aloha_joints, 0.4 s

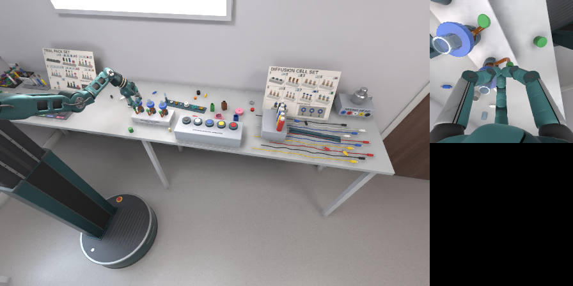R joints -88 45 45 -35 -69 -118, 156 562 131, 1 -1 -100, -84 -54 -1, 2, tips 0 -10 152, 8 4 151, -9 5 152. Torso joints 836. Base. Camera 888 -295 986, -16 60 -79, 98 21 -3
[-1.544, 0.791, 0.779, -0.619, -1.210, -2.051, 0.02, 0.000, -0.010, 0.152, 0.008, 0.004, 0.151, -0.009, 0.005, 0.152, 0.836, 0.000, 0.000, 0.000]

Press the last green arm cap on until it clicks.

[-1.543, 0.857, 0.579, -0.646, -1.111, -1.973, 0.11, 0.000, -0.015, 0.154, 0.018, 0.010, 0.155, -0.012, 0.007, 0.154, 0.835, 0.000, 0.000, 0.000]
